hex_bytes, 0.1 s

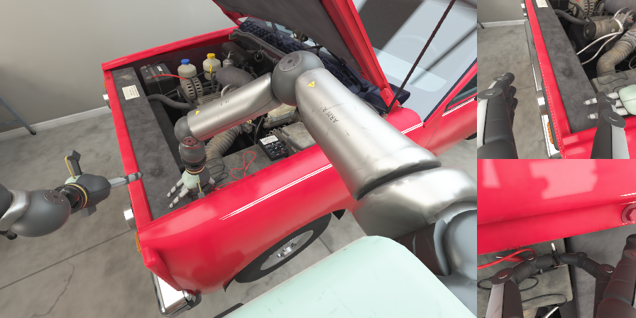R -147 643 401, -7 100 -3, -92 -7 -39, 10, tips 0 -15 128, 23 103 129, 0 13 130, -23 103 129. L -360 457 333, -14 64 76, 98 0 18, 126, tips 0 76 145, 23 -74 147, 0 -74 147, -23 -74 147. Base. Head -25 48. Camera 1647, 0 74 67, 100 0 0

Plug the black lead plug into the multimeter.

800800800800800800F9D80080C8078008008008007EB800800800800800800800800800800000800800800800800800800800800800800800800800800800800
